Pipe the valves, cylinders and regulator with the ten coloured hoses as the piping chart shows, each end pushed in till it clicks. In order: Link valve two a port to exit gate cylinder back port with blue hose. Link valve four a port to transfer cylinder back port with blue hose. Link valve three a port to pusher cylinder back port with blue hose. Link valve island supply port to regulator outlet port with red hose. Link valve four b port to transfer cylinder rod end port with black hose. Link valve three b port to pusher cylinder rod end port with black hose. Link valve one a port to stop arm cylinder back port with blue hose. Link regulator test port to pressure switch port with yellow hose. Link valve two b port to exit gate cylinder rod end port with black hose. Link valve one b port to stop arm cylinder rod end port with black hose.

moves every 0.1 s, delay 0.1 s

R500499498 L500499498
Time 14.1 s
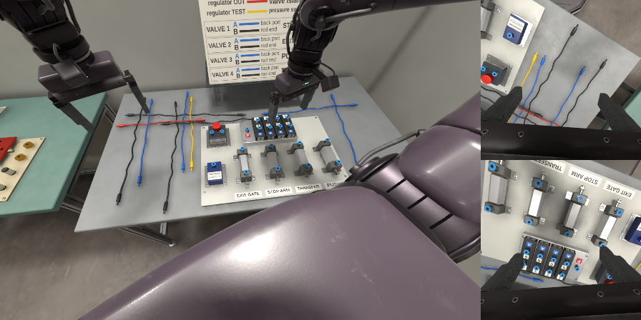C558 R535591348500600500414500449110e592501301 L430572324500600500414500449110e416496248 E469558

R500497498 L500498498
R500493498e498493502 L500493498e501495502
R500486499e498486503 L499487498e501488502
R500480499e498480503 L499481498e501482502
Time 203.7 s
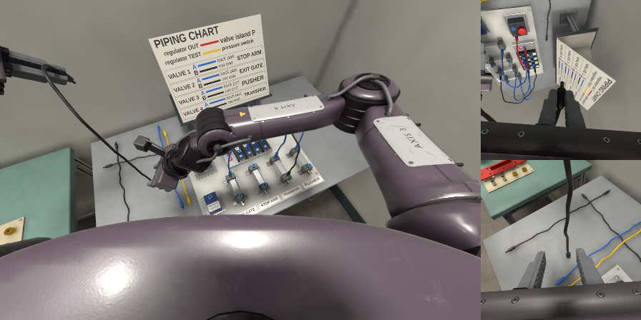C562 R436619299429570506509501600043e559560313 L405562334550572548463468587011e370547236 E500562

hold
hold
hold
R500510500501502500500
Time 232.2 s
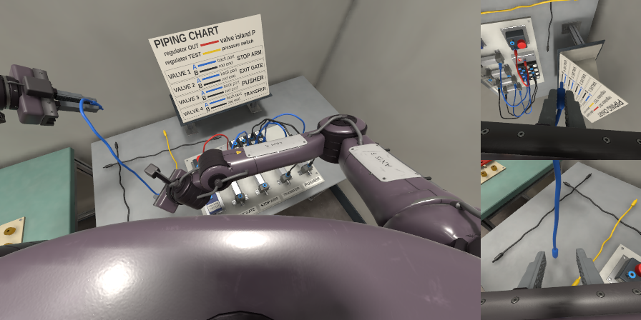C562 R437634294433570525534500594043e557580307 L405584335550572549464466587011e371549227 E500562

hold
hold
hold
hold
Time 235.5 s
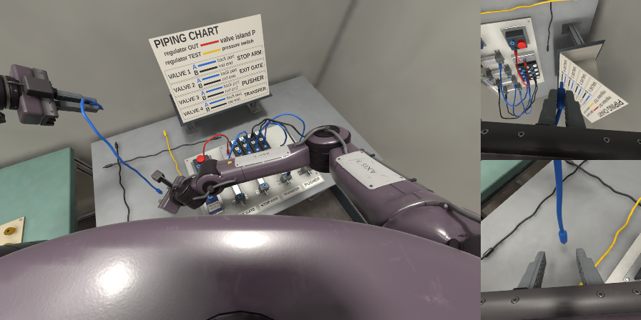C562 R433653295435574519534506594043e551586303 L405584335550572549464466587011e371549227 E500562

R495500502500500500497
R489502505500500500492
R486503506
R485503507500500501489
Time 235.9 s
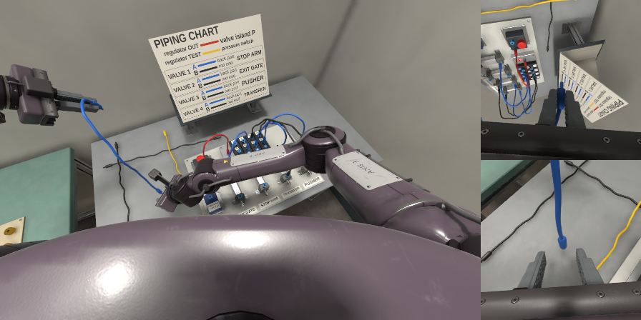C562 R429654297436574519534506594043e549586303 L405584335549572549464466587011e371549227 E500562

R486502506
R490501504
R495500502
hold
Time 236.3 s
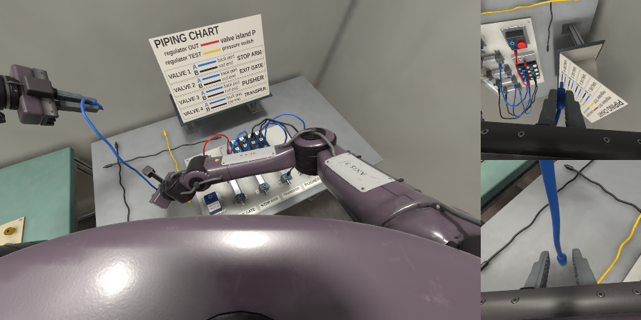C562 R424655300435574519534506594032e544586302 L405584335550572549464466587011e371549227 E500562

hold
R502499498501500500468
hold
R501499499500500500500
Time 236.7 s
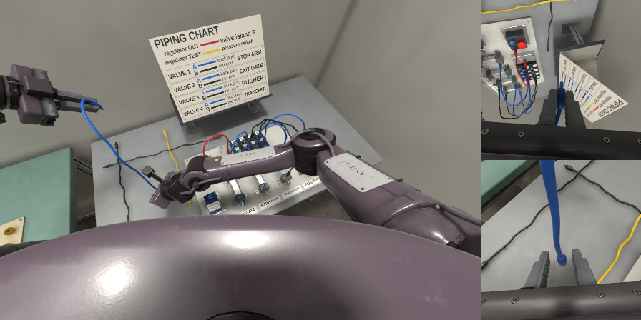C562 R424655300435574519534506594032e543586302 L405584335550572549464466587011e371549227 E500562

hold
hold
hold
hold
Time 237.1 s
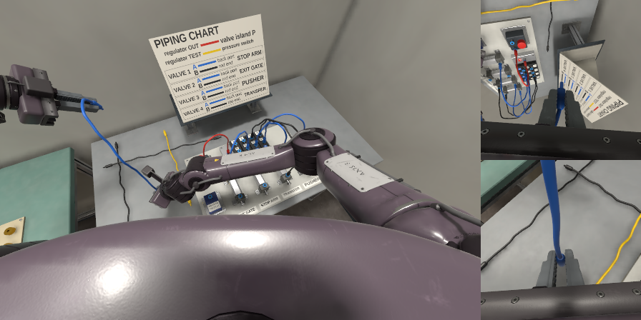C562 R424655300435574519534506594011e543586302 L405584335550572549464466587011e371549227 E500562

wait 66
R506488501500501500500
R511475503501503500500
R516463506501505500500
R519455507501505500500 L504499499
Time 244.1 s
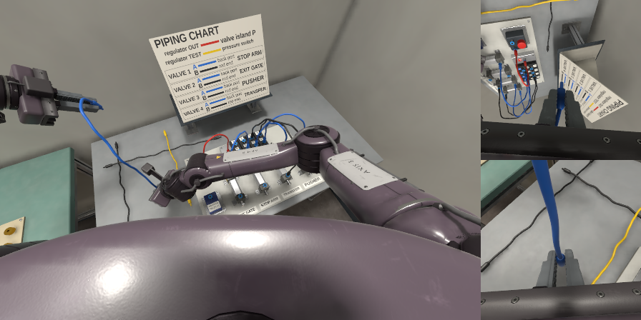C562 R425651300435574520536506593011e546585303 L405584335550572549464466587011e371549227 E500562

R521451507500505500500 L514501500498502500500
R521450507501506500500 L526505502497505500500
R522451508501506499500 L539509505496509500500
R524452509501506499500 L548511507495511500500
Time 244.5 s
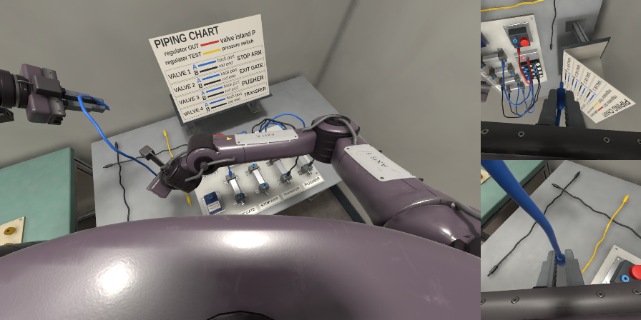C562 R434629304437573527544505590011e553580307 L410585336551573546467468589011e370549231 E500562

R530457512501507500500 L552511507495511500500
R537463513501507500500e517490504 L553511506495511500500
R544473515501508499500e524494502 L553511506495512500500
R548483517501508499500e535485503 L552510506495512500500
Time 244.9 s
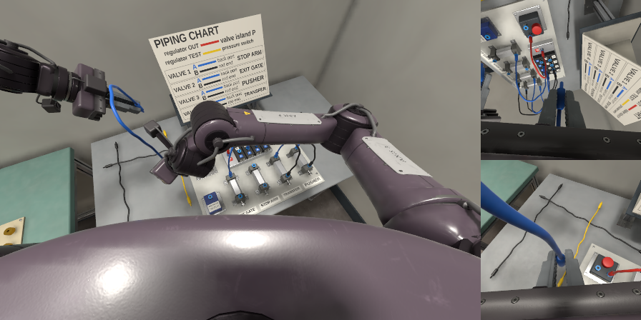C562 R447611309440573534552503585011e559574309 L432591340558576530482475595011e371546246 E500562

R551492518501508500500e545480500 L552511506495511500500
R552497518500507500500e549487493 L552512506495511500500
R552499518500507500500 L552511506495511500500
R552499518501507500500 L551510506495511500500e527496548
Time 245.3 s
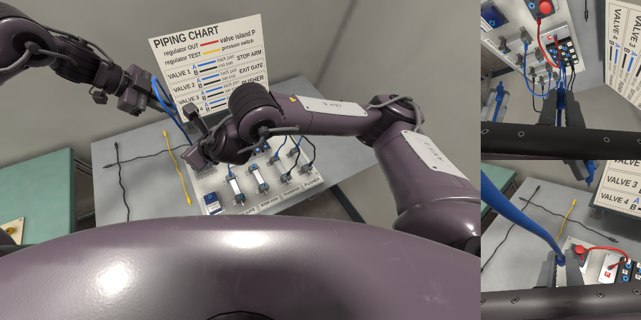C562 R468606317444572541561502579011e577569308 L454596343562577513500484599011e376545267 E500562

R552499517501507499500 L551511506495511501500
R551499517501507500500 L550510506495511500500
R552500518501507500500e546503466 L550511506495511500500
R551502517501506500500 L549513506495511500500
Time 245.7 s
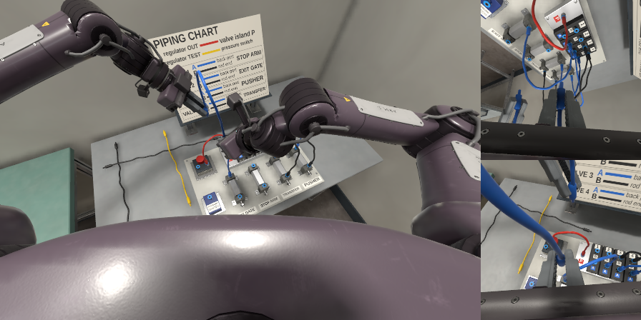C562 R490606325449572548569501572011e598568298 L476601346562578496517492598011e388544287 E500562

R547512516501506500500 L545521505496510500500
R540524514501506500500 L538531504496508500500
R526538508 L524541502498505500500
R511547503 L510548500499503500500e522518511
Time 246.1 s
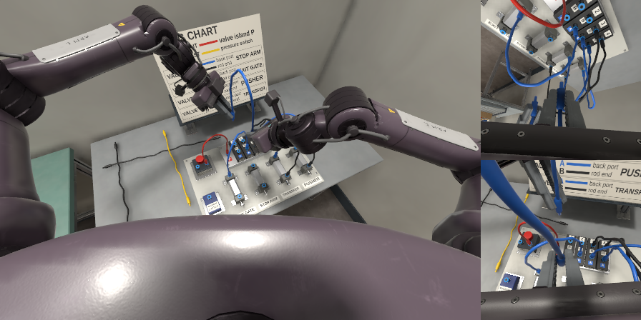C562 R509612333454571553576500565011e615568281 L495611350560577480532499595011e406547303 E500562

R502551500501501500500 L501551500e515520505
R499553499 L498551499e512522503
R499553499 L498552498e512524501
R499551499 L499550499e515523502
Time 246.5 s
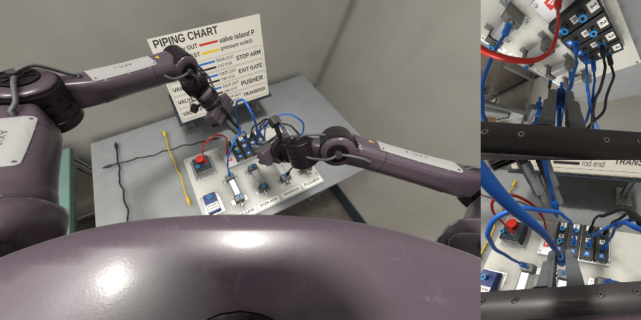C562 R513634334455571554577500564011e618575272 L498633350560577477534501594011e413556306 E500562

R499544498 L500543499
R498534498 L500533499
R498525498 L499526498
R498519498 L498520498
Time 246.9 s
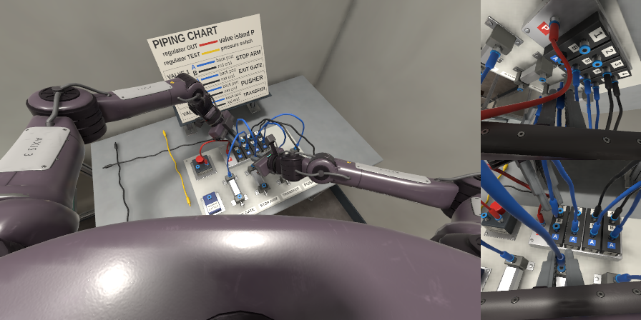C562 R513653334455571554577500564011e615582270 L498652350560577478534501594011e418564307 E500562

R499511499 L498511499
hold
hold
L499499499
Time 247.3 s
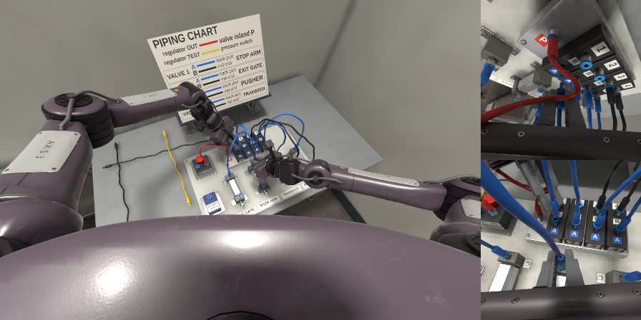C562 R513659334455571554577500564011e614585270 L498658350560577478534501594011e421567307 E500562

R499499499
hold
R498499499
R497499499
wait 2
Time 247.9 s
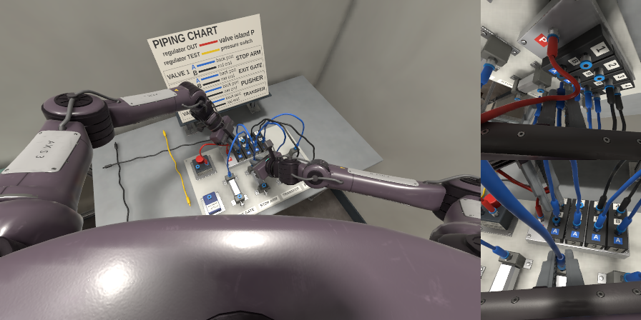C562 R512659334455571554577500564011e613585270 L498658350560577478534501594011e421567307 E500562

hold
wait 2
R499504499 L498504499
R499508499 L498508499
R499508499 L498509498
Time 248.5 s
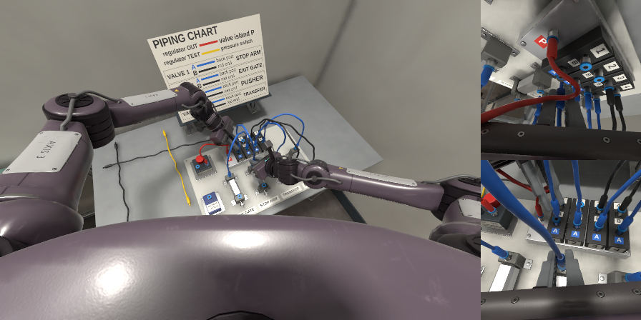C562 R512660334455571554577500564011e613585271 L497659350560577478534500594011e421567307 E500562

R499507499 L498507499
R499506499 L499506498
R499506499 L499508498
L499509498
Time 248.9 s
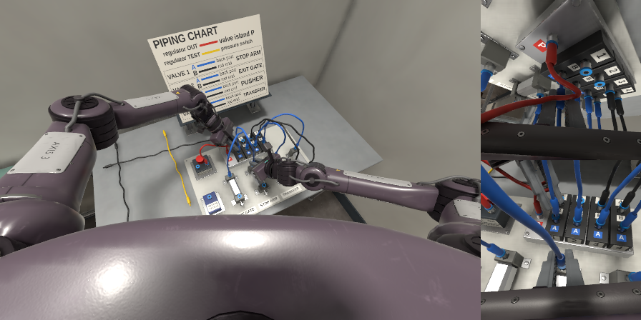C562 R512662335455570555577500564011e612587271 L497660351560577478534500594011e422569307 E500562

hold
R499504499
hold
L499508498
L499503498
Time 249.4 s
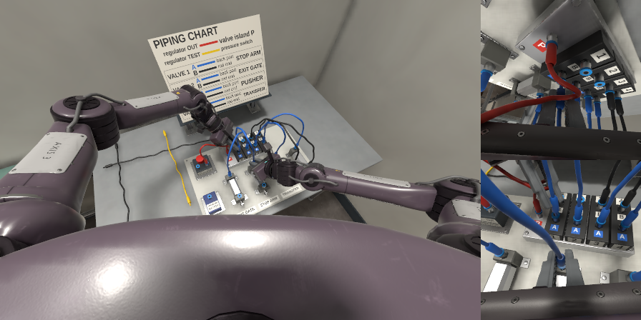C562 R512663335455571555577500564011e612587272 L497660351561576478534500594011e422569308 E500562

L499498498
L498497498
hold
hold
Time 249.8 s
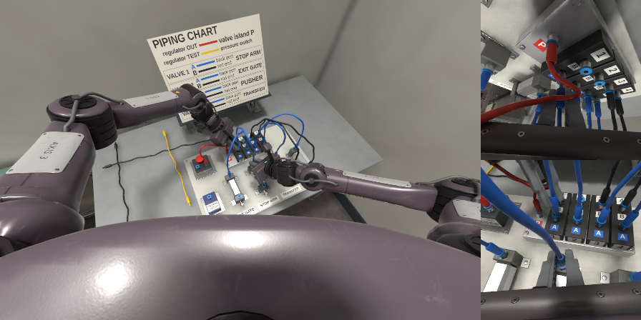C562 R512663334455571554577500564011e612587271 L497660350560577478534500594011e421568307 E500562

L498499498
hold
hold
L499500500
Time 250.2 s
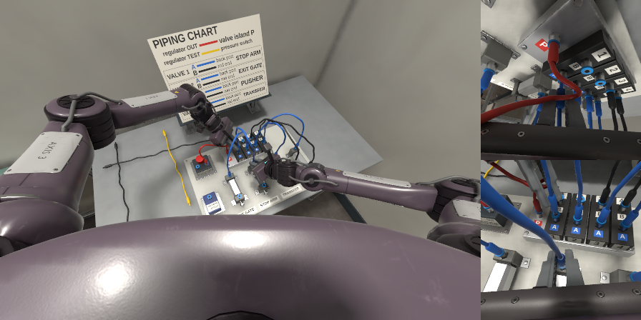C562 R512663334455571554577500564011e612587271 L497659350560577478534500594011e421568307 E500562

L499501500
L499503499
L499505499
L499507499
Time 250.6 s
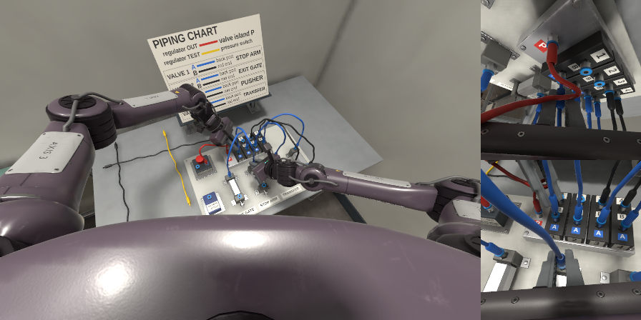C562 R512663334455571554577500564011e612587271 L497660350560577478534500594011e421568307 E500562

L499507499
L500506499
hold
hold
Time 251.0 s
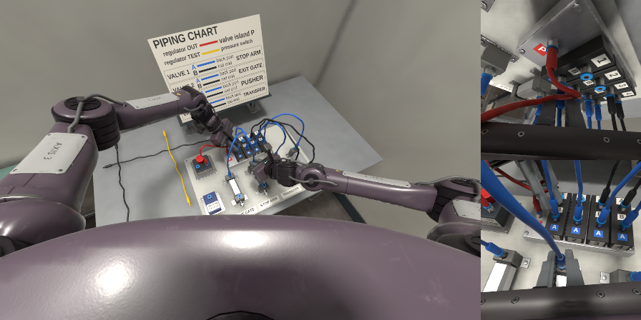C562 R512663335455571555577500564011e612587271 L497662351560577478534501594011e423569307 E500562

L500505499
L500507499
L500509499
R499502499 L500511499
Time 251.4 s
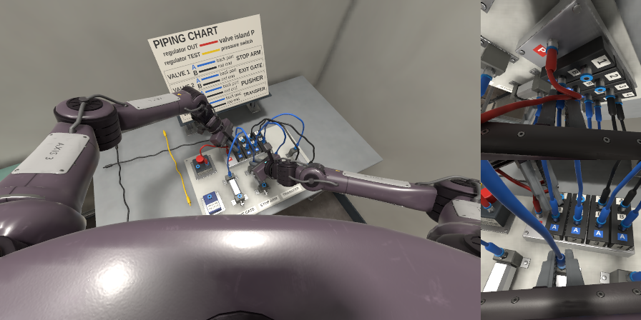C562 R512663335455571555577500564011e612587271 L497662351560577477534501594011e423570307 E500562

R499504499 L500512499
R499507499 L500513499
R499509499
R499511499
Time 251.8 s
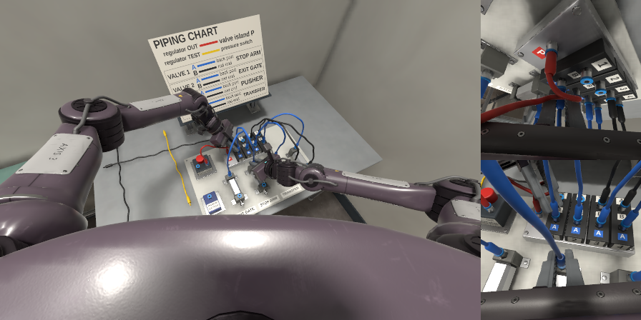C562 R512664336455570555577500564011e612587272 L497664352561576478534500594011e424571308 E500562

R499513499 L499505499
R499514499 L499502499
R500511499 L499501499
R500510499
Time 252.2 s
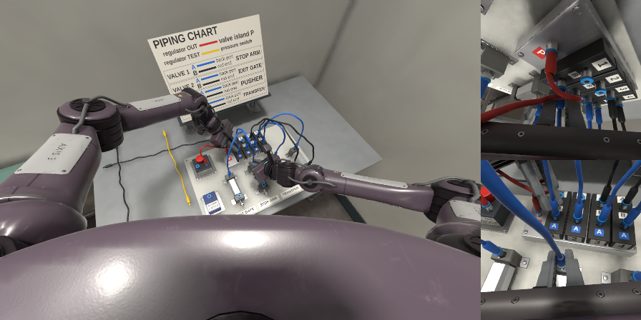C562 R512665335454570555577500564011e611588272 L497664351560577478534500594011e424570308 E500562

R500506499
R500502499
R499501498
hold
